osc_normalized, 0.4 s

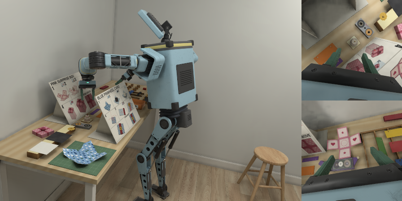R 450 30 166, 62 30 -73, 42 -91 -2, 110. L 335 466 144, -35 21 -91, 52 86 0, 64. Base. Camera -922 1574 727, 53 -79 -32, -81 -58 11

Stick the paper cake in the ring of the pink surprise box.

[-0.249, 0.237, -0.315, -0.004, 0.000, -0.036, -1.00, -0.090, 0.121, -0.272, 0.000, 0.000, 0.000, -0.16, 0.000, 0.000, 0.000]
